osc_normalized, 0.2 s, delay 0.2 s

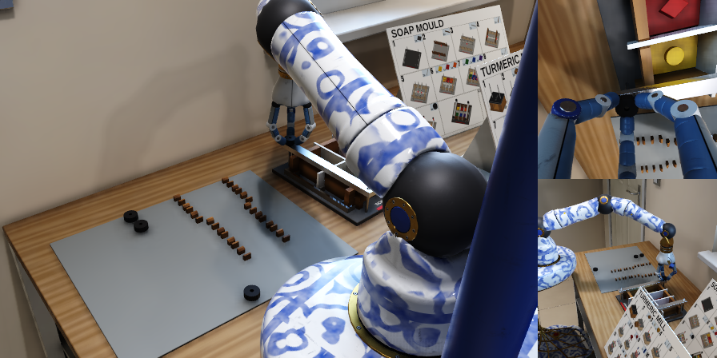R 564 -348 87, 0 0 -100, -66 75 0, 22, tips 0 -19 146, 15 10 146, -17 10 146. Base. Camera -131 470 662, 57 -62 -54, -73 -68 1

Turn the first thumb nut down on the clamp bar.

[0.000, 0.000, 0.000, 0.000, 0.000, 0.000, 0.60, 0.000, -0.018, 0.001, 0.018, 0.011, 0.004, -0.016, 0.006, 0.002, 0.000, 0.000, 0.000]
